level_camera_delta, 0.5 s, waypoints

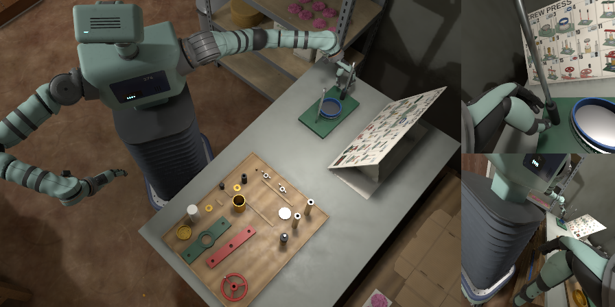R -502 1269 545, -8 96 26, 86 -7 51, 81, tips 13 -10 103, 18 89 104, 3 90 105. L 396 1364 994, -9 89 -45, -98 1 21, 22, tips 12 -22 105, 17 -57 106, 3 -56 105. Base. Camera 1447, -5 89 45, 100 6 0

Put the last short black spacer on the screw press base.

R499500501 L357463568497524501520t500510500i500490499m500489500 B500500500
